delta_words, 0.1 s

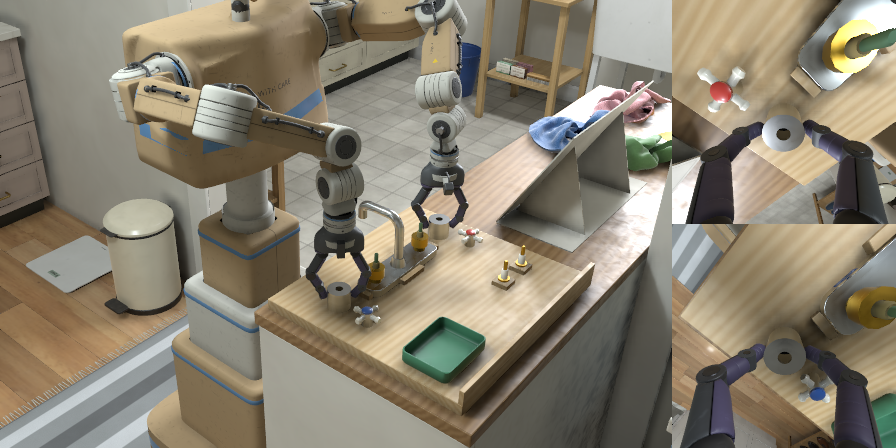R 8 902 1223, 0 100 0, 100 0 8, 43, tips 0 -29 146, 0 30 147. L 229 903 1481, 0 100 0, -100 0 -8, 43, tips 0 29 146, 0 -30 147. Base. Camera 960, 0 52 85, 100 0 0

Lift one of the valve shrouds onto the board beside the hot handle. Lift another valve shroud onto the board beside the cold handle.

R right 1 up 16 tipaway 0 open 19t500489500i500510500 L left 1 up 17 near 1 open 18t500510500i500491500 B500500500
